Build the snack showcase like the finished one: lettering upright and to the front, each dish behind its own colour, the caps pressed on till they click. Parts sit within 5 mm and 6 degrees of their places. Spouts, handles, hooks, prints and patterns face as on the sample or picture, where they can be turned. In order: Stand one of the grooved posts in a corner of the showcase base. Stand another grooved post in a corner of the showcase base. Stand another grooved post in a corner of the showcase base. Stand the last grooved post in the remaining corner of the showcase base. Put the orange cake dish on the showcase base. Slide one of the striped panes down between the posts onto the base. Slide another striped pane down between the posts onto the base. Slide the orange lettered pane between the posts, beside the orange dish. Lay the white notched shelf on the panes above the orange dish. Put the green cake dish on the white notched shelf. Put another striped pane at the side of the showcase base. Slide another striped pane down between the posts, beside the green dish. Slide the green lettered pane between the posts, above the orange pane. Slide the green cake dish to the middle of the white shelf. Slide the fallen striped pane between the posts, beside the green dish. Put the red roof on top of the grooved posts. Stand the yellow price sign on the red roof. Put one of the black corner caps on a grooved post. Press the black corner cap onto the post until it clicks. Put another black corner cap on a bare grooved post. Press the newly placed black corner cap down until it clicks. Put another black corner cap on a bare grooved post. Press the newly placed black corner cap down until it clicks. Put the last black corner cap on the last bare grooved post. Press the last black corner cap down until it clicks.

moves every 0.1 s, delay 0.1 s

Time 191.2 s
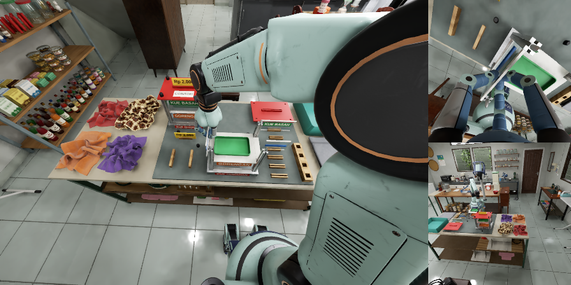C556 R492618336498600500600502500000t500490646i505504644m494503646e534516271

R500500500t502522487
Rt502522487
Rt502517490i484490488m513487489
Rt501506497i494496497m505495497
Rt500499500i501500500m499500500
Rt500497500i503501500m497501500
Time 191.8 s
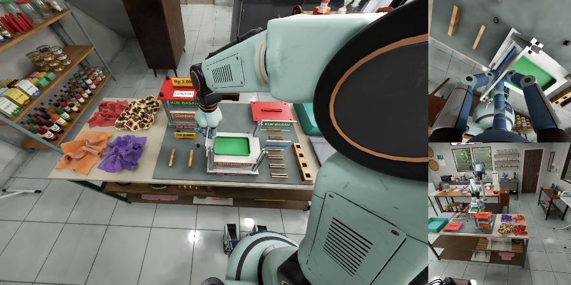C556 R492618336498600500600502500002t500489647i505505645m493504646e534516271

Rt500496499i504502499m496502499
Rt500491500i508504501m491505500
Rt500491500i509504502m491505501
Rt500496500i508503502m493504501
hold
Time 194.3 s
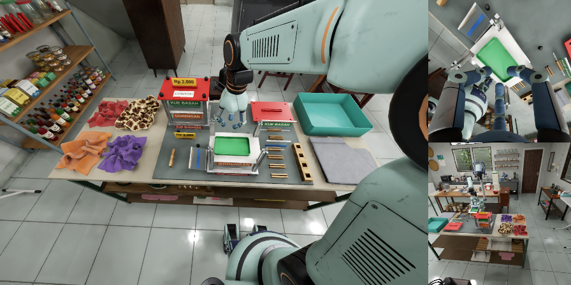C556 R519603341498600500594502535032t500476646i521512646m479512647e545511263

R555496510501482499500
R556496510501482499500
R555496510501482499500
R554499510500482499500
R553502509500482498500
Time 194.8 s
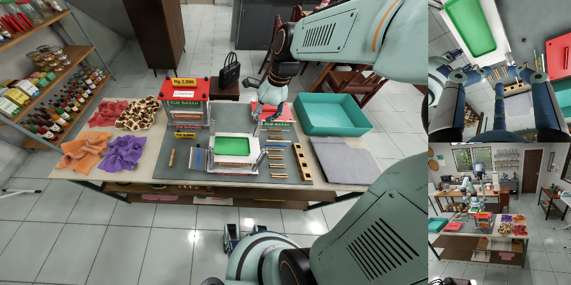C556 R549601346498600500577501564032t500476646i521512646m479512647e551512265

R548509509501481498500
R542516507501481499500
R534523506500481499500
R529530505500480499500
R522539504501480499500
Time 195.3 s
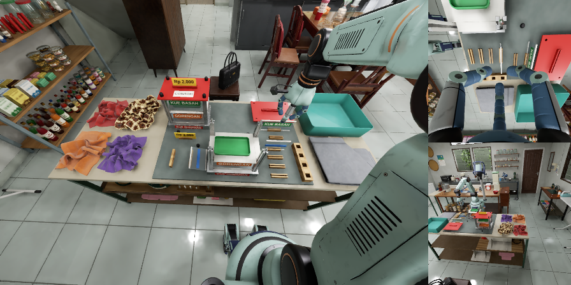C556 R572609350499600500549501587032t500476646i521512646m479512647e557516273

R515545503501481499500
R508550501501482499500
R503552501501483499500
R501551500500484499500
R500546499500486499500
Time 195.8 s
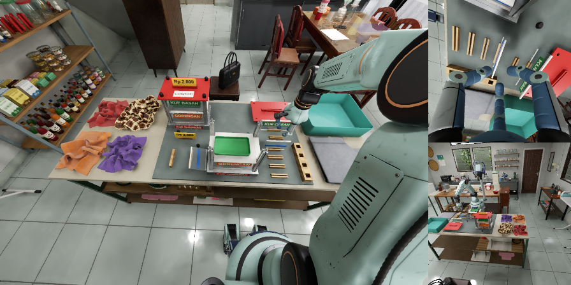C556 R578635351499600500516500599032t500476646i521512646m479512647e562524285

R500537500501491500500
R500530499501495500500
R500522499
R500514500500500500500
R500507500
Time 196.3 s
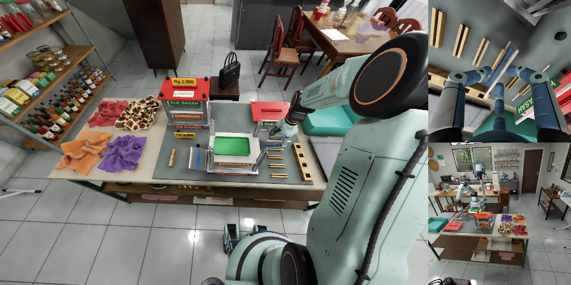C556 R578652351500600501504500600032t500476646i521512646m479512647e563530292

R500502500
hold
hold
Rt500504500i496498500m504498500
hold
Rt500504500m504498500
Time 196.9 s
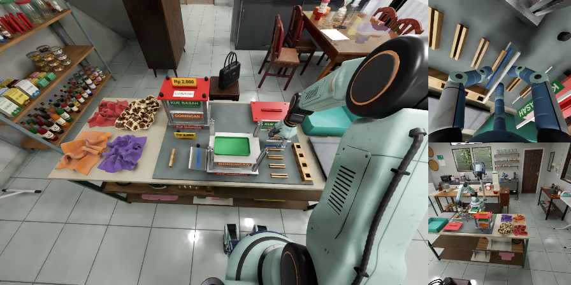C556 R578653351500600500504500600025t500479646i518510646m482510647e563530292

Rt500504500i496498500m504497500
Rt500504500i496498500m504497500
Rt500504500i496498500m504497500
Rt500504500i496498500m505498500
Rt500504500i496498500m505498500
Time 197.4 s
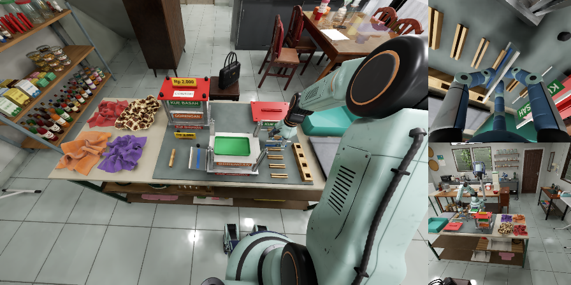C556 R578653351500600500504500600015t500484646i513508646m487507647e563530292

Rt500504500i496498500m505498500
Rt500504500i496497500m505497500
Rt500504500i496497500m505497500
Rt500499500i496497500m505497499
Rt500503498i496497497m505496497
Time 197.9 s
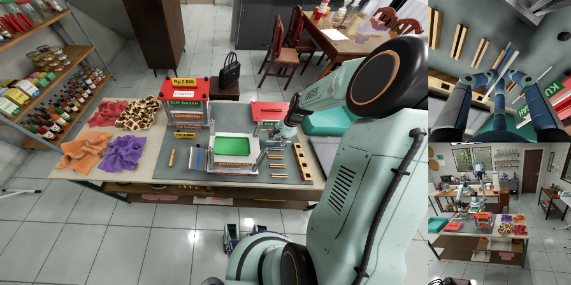C556 R578653351500600500504500600005t500488647i509505647m493505648e563530292

Rt500512494i487492491m514491490
Rt500520489i478488483m521487483
Rt500522487i476486481m523486481
hold
Rm523485480
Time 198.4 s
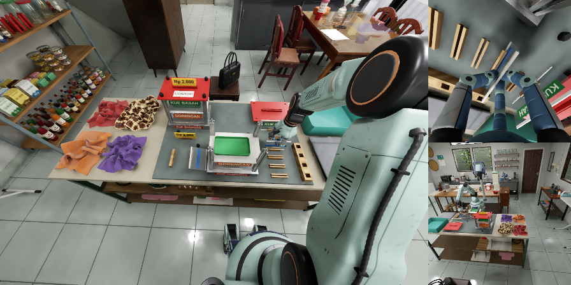C556 R578653351500600500504500600000t500490646i506504645m495504646e563530292

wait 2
R500493500
R500485500
R500483500500498500500
R499484500500495500500
R497482499500489500500
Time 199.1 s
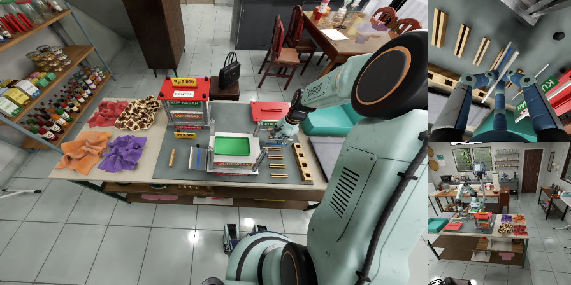C556 R578647351500600501500499600000t500490646i506504645m495504646e562527289

R495479498499485499500
R491474496499482499500
R488471495500481500500
R484466493500481500500
R481464491499482500500
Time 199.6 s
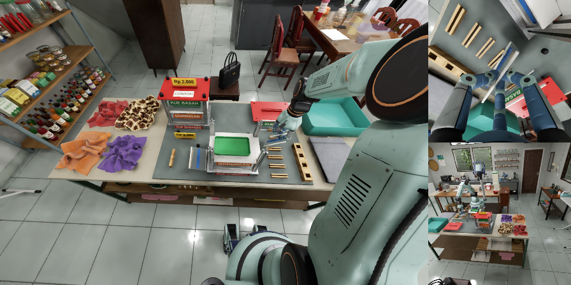C556 R574634349500600500472500596000t500490646i506504645m495504646e558520280

R480466491499482500500
R481468491499482500500
R483470492499481500500
R483471492500481500500
R483471492500481500500
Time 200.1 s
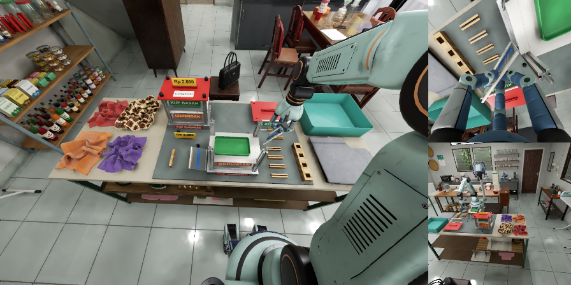C556 R563615343501600500437501578000t500490646i506504645m495504646e554513268

R483471492499482500500
R483471493499482500500
R483472493500482500500
R483471492500482499500
R482469491499482499500
